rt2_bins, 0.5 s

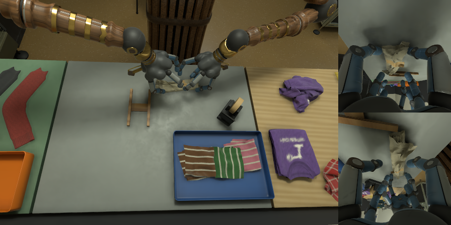R 380 -59 97, -5 48 -88, -78 52 33, 96, tips 0 -58 179, 58 0 179, 0 57 179, -57 0 179. L 349 45 40, 15 -52 -84, 53 76 -38, 98, tips 0 58 179, 59 0 179, 0 -60 179, -60 0 179. Base. Camera 824 -112 800, -37 7 -93, 1 100 7

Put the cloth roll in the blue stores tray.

0 128 128 128 128 128 128 129 128 128 128 128 128 128 128 128 128 128 128 128 126 131 125 128 128 128 149 128 122 128 122 128 128 128 134 128 134 128 128 128 128 128
